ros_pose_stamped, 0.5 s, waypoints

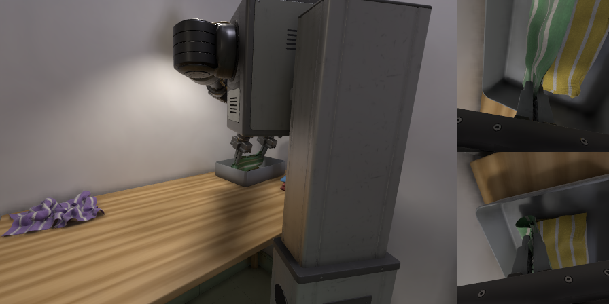R 758 -160 100, 27 17 -95, -81 -48 -32, 4. L 650 19 101, 28 17 -95, -81 -49 -32, 4. Base. Camera -476 294 391, 96 -19 -21, -20 -98 2
right_pose: {position: {x: 0.7583, y: -0.1598, z: 0.0996}, orientation: {x: -0.858, y: 0.488, z: -0.078, w: 0.142}}
right_gripper: {position: 0.0040}
left_pose: {position: {x: 0.6500, y: 0.0191, z: 0.1012}, orientation: {x: -0.858, y: 0.487, z: -0.080, w: 0.142}}
left_gripper: {position: 0.0035}
base: {forward: 0.0000, left: 0.0000, turn_left: 0.000}

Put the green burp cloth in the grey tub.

right_pose: {position: {x: 0.7159, y: -0.1850, z: 0.0507}, orientation: {x: -0.865, y: 0.492, z: -0.047, w: 0.081}}
right_gripper: {position: 0.0065}
left_pose: {position: {x: 0.6070, y: -0.0065, z: 0.0511}, orientation: {x: -0.866, y: 0.491, z: -0.046, w: 0.080}}
left_gripper: {position: 0.0000}
